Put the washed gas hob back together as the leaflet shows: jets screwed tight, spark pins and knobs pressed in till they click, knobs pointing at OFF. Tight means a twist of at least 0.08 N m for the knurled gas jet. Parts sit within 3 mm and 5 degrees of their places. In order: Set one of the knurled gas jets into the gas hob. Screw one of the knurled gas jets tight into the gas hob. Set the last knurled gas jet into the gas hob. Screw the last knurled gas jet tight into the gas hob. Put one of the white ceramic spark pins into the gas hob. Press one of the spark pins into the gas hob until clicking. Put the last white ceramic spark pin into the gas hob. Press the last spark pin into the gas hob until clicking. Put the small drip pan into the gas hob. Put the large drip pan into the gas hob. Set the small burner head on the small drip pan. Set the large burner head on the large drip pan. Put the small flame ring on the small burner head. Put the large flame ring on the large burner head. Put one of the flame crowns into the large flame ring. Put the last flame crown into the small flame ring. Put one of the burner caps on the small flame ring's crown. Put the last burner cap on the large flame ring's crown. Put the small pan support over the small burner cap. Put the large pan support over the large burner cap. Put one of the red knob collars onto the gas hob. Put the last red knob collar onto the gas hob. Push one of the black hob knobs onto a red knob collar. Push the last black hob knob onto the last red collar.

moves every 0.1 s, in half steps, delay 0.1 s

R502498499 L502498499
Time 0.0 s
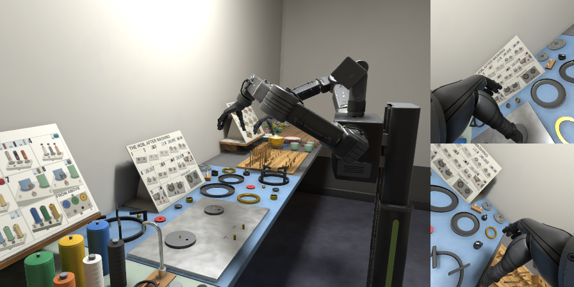C513 R567576675500600500407500536081t513490603i518589604m503589605r489590602l476588586e661509675 L520554583500600500593500464081t513510603i518411604m503410605r489410602l476412586e552521500

R502494499 L502494499
R501484498e496484501 L501484498e499486502
R501468498e496468501 L501468498e500470500
R501452496e496454499 L501452496e500456500
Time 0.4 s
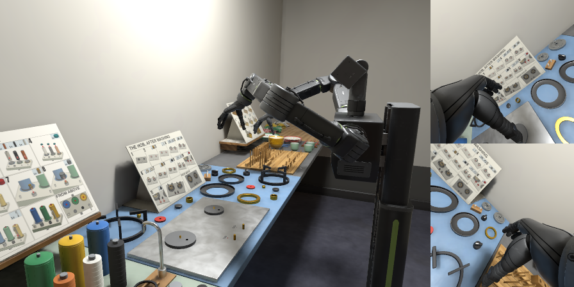C513 R567573675500600500407500536081t513490603i518589604m503589605r489590602l476588586e661507675 L520551583500600500593500464081t513510603i518411604m503410605r489410602l476412586e552518500

R503440497e501450498 L503440497e501450502
R503440497e500450500 L503442497e499450502
R502442499e498450499 L502444499e499450502
R502448499e498450501 L502448499e499452502
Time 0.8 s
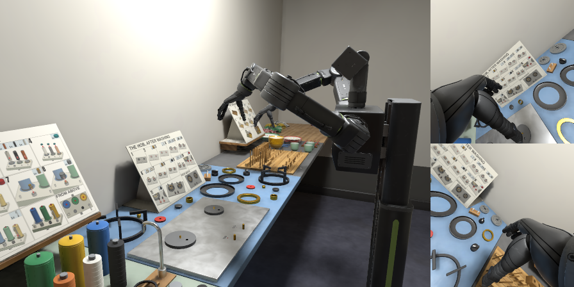C513 R567564675500600500407500536081t513490603i518589604m503589605r489590602l476588586e661501675 L520542583500600500593500464081t513510603i518411604m503410605r489410602l476412586e552511500

R502450499e496450501 L501450498e499452502
R502452499e496450501 L502452499e498452501
R502450499e496450501 L502452499e499450502
R501448498e496450501 L502448499e499450502
